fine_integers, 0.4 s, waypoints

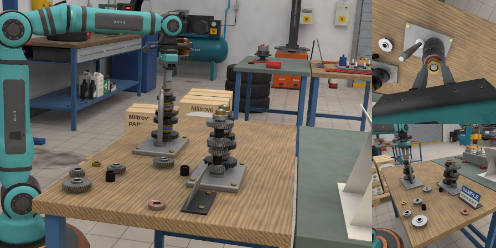R 509 294 238, 0 0 -100, -50 87 0, 31. Base. Camera 983 -1557 536, -20 95 -23, 97 22 5
50931,29442,23826,8113,-30329,-45,3125,0,0,0

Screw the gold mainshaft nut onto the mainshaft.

51057,29401,23611,-8597,-30209,95,1886,14,4,0
